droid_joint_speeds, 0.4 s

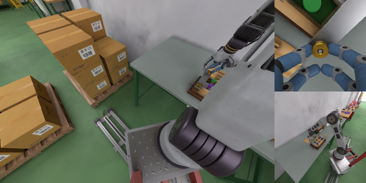R joints 50 26 114 7 35 -131, 641 -385 96, 12 -3 -99, 24 97 0, 21, tips 18 -18 147, 18 19 147, -18 8 143, -18 -8 144. Torso joints 381. Base. Camera 292 175 519, 54 -12 -83, -21 -98 0

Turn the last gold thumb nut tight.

[-0.05, -0.01, 0.02, -0.37, -0.07, 2.07, 0.97, 0.001, 0.031, -0.022, 0.000, -0.039, -0.035, 0.000, -0.035, -0.026, 0.000, 0.036, -0.028, 0.000, 0.000, 0.000, 0.000]
